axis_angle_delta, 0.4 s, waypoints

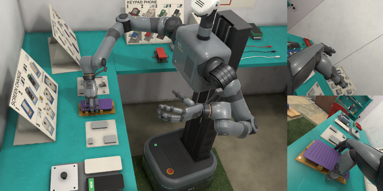R 584 -94 39, -4 1 -100, 27 96 0, 86, tips 17 -4 123, 28 97 125, 6 98 124, -13 41 63. L 393 318 380, 60 -79 10, -80 -60 -1, 96, tips 17 13 122, 29 -106 123, 6 -107 125, -18 -107 121. Base. Camera 855 1019 1164, -33 -66 -68, -92 39 7

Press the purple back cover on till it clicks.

right position: 0.0 0.0 0.5; gripper: 8.5; thumb: 0.0 0.0 0.0; index: 0.0 0.0 0.0; middle: 0.0 -0.1 0.1; ring: 0.0 -0.1 0.3
left position: 0.0 0.0 0.0
